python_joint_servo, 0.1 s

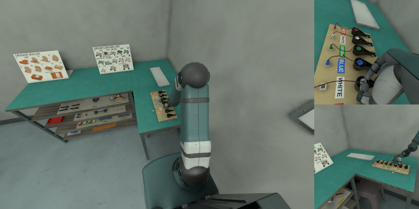R joints 11 35 122 -14 27, 581 -70 28, 12 26 -96, 84 -54 -4, 2, tips 17 33 107, 18 57 108, 7 44 65. Torso joints 618. Base. Head -14 49. Camera 15 154 746, 64 -16 -75, -25 -97 0
arm.servo_j([0.188, 0.608, 2.125, -0.251, 0.478])
arm.gripper.move(0.002)
arm.move_thumb(0.017, 0.033, 0.107)
arm.move_index(0.018, 0.057, 0.108)
arm.move_middle(0.007, 0.044, 0.065)
torso.move(0.618)
base.move(0.000, 0.000, 0.000)
head.move(-0.251, 0.855)

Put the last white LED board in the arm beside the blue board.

arm.servo_j([0.189, 0.608, 2.125, -0.251, 0.477])
arm.gripper.move(0.006)
arm.move_thumb(0.017, 0.029, 0.107)
arm.move_index(0.018, 0.061, 0.108)
arm.move_middle(0.007, 0.044, 0.066)
